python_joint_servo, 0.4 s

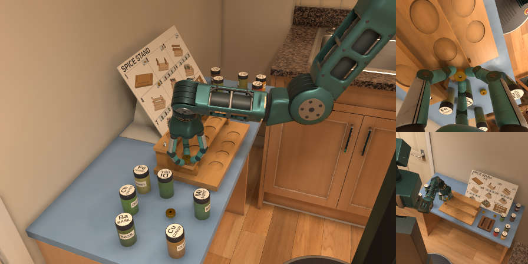R joints 5 20 76 -39 -85 -106, 503 -110 79, 0 0 -100, -17 98 0, 23, tips 0 -22 152, 13 8 151, -19 11 152. Torso joints 829. Base. Camera 446 626 680, 3 -82 -57, -100 -2 -3
arm.servo_j([0.095, 0.350, 1.335, -0.674, -1.490, -1.855])
arm.gripper.move(0.023)
arm.move_thumb(0.000, -0.022, 0.152)
arm.move_index(0.013, 0.008, 0.151)
arm.move_middle(-0.019, 0.011, 0.152)
torso.move(0.829)
base.move(0.000, 0.000, 0.000)

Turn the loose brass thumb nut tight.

arm.servo_j([0.112, 0.299, 1.412, -0.606, -1.352, -2.084])
arm.gripper.move(0.008)
arm.move_thumb(0.000, -0.021, 0.151)
arm.move_index(0.010, 0.006, 0.149)
